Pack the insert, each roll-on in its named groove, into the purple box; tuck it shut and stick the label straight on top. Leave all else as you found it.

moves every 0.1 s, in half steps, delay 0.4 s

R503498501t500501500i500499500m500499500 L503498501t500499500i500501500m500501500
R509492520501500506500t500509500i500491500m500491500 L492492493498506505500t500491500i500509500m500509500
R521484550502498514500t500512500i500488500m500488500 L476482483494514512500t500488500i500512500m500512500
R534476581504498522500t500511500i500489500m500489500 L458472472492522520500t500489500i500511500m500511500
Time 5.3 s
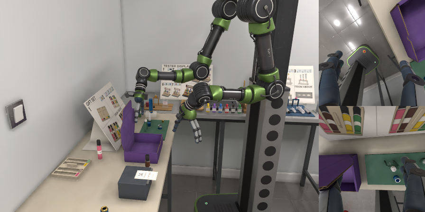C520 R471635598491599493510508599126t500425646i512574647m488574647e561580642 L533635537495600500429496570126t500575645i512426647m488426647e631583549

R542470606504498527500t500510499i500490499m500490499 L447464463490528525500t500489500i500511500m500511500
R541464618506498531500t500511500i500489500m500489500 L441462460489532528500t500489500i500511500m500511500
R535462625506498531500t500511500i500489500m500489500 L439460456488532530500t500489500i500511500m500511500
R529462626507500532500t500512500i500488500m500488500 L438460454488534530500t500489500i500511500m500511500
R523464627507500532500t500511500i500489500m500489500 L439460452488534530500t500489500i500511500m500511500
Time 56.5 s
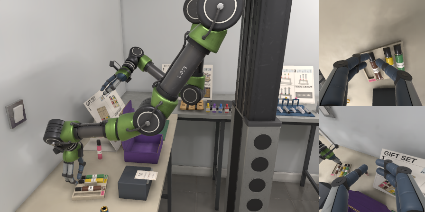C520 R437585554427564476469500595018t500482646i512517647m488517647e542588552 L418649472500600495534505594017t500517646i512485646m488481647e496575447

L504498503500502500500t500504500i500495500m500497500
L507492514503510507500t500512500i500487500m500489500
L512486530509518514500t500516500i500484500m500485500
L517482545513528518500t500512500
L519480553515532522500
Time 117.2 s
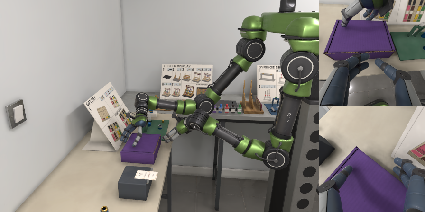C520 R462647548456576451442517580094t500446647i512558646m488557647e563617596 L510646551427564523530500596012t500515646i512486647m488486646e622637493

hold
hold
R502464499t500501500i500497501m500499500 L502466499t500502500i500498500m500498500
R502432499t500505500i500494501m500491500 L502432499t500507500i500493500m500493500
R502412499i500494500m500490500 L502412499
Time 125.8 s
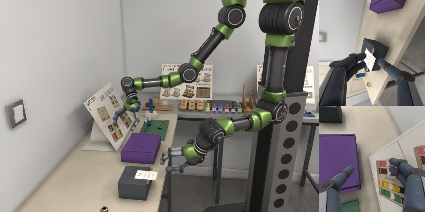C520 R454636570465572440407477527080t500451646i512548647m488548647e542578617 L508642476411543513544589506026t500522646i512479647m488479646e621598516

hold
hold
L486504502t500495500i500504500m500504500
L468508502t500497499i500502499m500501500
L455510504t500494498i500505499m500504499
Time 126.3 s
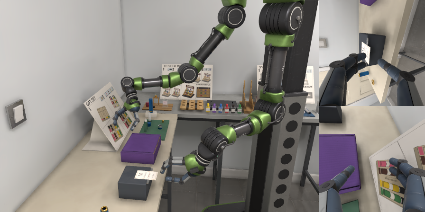C520 R454636570465572440407477527080t500451646i512548647m488548647e542578617 L508645470410542513542591493026t500522646i512479647m488479646e620598516

L453508505t500499500i500501500m500501500
L459506506t500497499i500503499m500502499
L467500505t500500501i500501501m500501501
L480500505t500499500i500501500m500501500
Lt500501501i500500501m500501501
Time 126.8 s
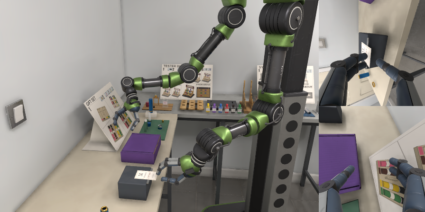C520 R454636570465572440407477527080t500451646i512548647m488548647e542578617 L502647471410542513542591493018t500517644i512483646m488482646e616598513

L498498501
hold
hold
Lt500496500i500505500m500505500
Lt500495500
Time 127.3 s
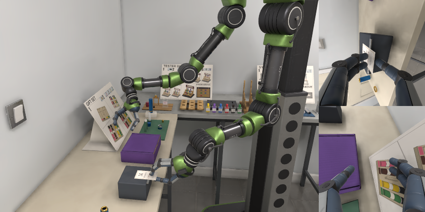C520 R454636570465572440407477527080t500451646i512548647m488548647e542578617 L497647471410542513542591493017t500518645i512483647m488483647e613598511

Lt500495500i500506500m500506500
Lt500495500i500506500m500506500
Lt500495500i500506500m500506500
Lt500495500i500506500m500506500
Lt500495500i500505500
L504496500t500498499i500503499m500503499
L506492499t500495497i500505497m500505497
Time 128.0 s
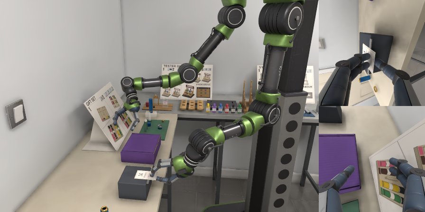C520 R454636570465572440407477527080t500451646i512548647m488548647e542578617 L497647471410542513542591493004t500512646i512490647m488490647e613598511

L515482499t500492496i500508496m500508496
L527472496t500492496
L542450495t500492496i500507497m500507497
L547432500i500507497
L527430534500500496500t500496499i500506498
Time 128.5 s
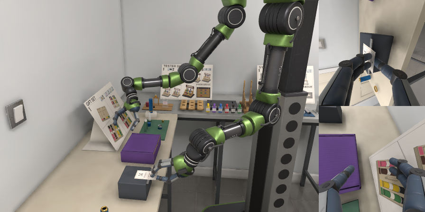C520 R454636570465572440407477527080t500451646i512548647m488548647e542578617 L497646471410542513542591493000t500509645i512493647m488493647e613598511

L501440572498500492500i500505498m500505498
L481452604498500487500i500506497
L472460622498502487500t500496499i500505498m500504499
L468466628498502487500
L467472631498502487500t500496498
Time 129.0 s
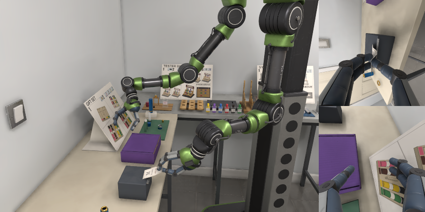C520 R454636570465572440407477527080t500451646i512548647m488548647e542578617 L504636473411544513543590494000t500507644i512494647m488494646e619598515

L465478630498502487500m500504498
L463482631498502487500
L461488632498502487500
L461492632498502487500
L461496632498502487500t500495498m500504498
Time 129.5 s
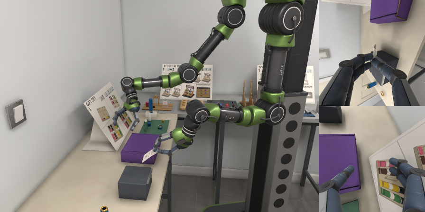C520 R454636570465572440407477527080t500451646i512548647m488548647e542578617 L498629498415552513551586492000t500507645i512494647m488494647e618598514

L458500631498502487500t500496498
L460506630498502487500
L462512625498502487500
L466516609498502487500m500503499
L473514588499502489500
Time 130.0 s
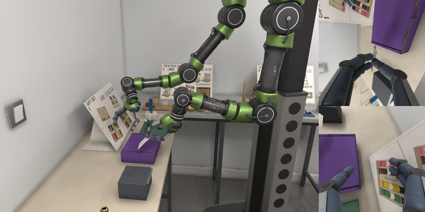C520 R454636570465572440407477527080t500451646i512548647m488548647e542578617 L489627525421559512559580490000t500507645i512494647m488495646e607597515

L482510555
L493504528
Lt500496499
R504498498
L502498499
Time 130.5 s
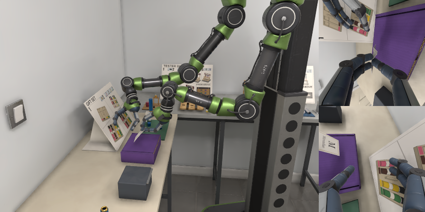C520 R454636570465572440407477527080t500451646i512548647m488548647e542578617 L482630547426566512565575489000t500507644i512494647m488495646e594594521

hold
hold
L498508501496504500500
L495520503492508502500
L499532503
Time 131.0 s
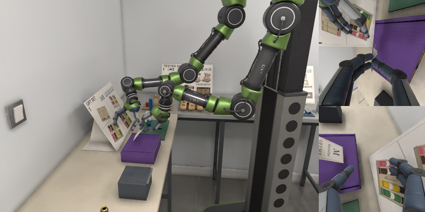C520 R454636570465572440407477527080t500451646i512548647m488548647e542578617 L481631549427567512566574489000t500507645i512494647m488494647e593594522

R505500496 L507540501496506502500
R512506479 L519546498
R522514458 L526548494
R531520441 L526548494
R537522434 L522544496
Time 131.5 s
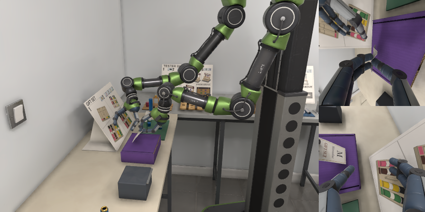C520 R454637570465572440407477527080t500451646i512548647m488548647e542578617 L480635550427567513565574484000t500507645i512494647m488494647e593594522

R539526437501498502500 L514530498
R536532450 L506516499
R531534467
R525534483
R519530498
